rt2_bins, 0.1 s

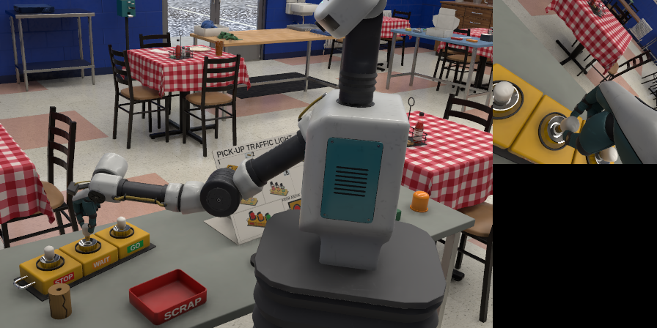R 673 -263 118, 0 0 -100, 87 -50 0, 11, tips 15 28 124, 15 63 125, 7 45 63, -10 43 56, -22 42 51. Base. Camera 20 985 854, 16 -92 -37, -98 -18 4

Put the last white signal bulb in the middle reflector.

0 128 128 126 128 128 128 255 128 128 128 128 128 128 128 128 128 128 128 128 128 128 128 128 128 128
